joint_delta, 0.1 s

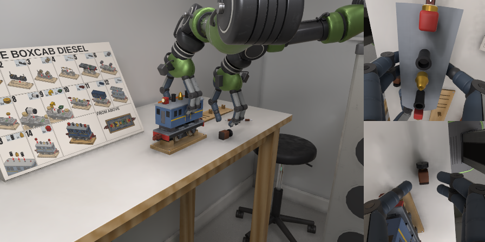R joints -43 -26 107 -34 -59 -117, 289 -96 62, -3 0 -100, -99 14 3, 39, tips 0 -28 145, 12 28 146, -12 27 147. L joints -41 -11 103 -26 -64 -134, 371 19 104, -5 1 -100, 100 -2 -5, 49, tips 0 32 144, 12 -34 147, -12 -34 146. Torso joints 843. Base. Camera -166 697 351, 58 -75 -31, -79 -62 2

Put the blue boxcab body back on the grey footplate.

R500500500500499501501t500500500i500500500m500500500 L500500497499502502485t500462483i500534489m500533489
